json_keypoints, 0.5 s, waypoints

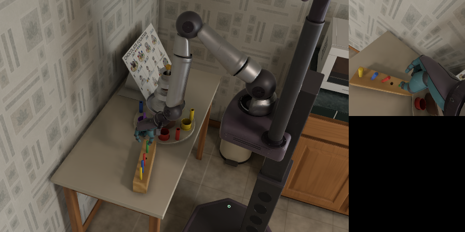R 460 184 187, 1 0 -100, 99 14 1, 18, tips 15 24 125, 15 69 125, 6 44 74, -10 40 66, -22 39 59. Base. Camera -117 1192 1398, 30 -68 -67, -89 -46 7
{"arm": {"points": [459.5, 183.3, 306.6, 441.6, 180.8, 186.5, 478.8, 186.2, 186.7], "thumb": [14.7, 24.0, 124.7], "index": [15.0, 69.2, 125.2], "middle": [6.4, 43.9, 74.2], "ring": [-9.8, 40.3, 65.9], "little": [-21.6, 39.3, 59.4]}, "base": [0.0, 0.0, 0.000]}

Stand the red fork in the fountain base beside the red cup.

{"arm": {"points": [439.6, 220.0, 302.1, 420.7, 216.2, 182.2, 457.8, 222.6, 182.1], "thumb": [14.8, 23.9, 124.7], "index": [14.9, 69.4, 125.1], "middle": [6.3, 43.8, 73.7], "ring": [-9.8, 40.3, 65.3], "little": [-21.4, 39.4, 59.4]}}
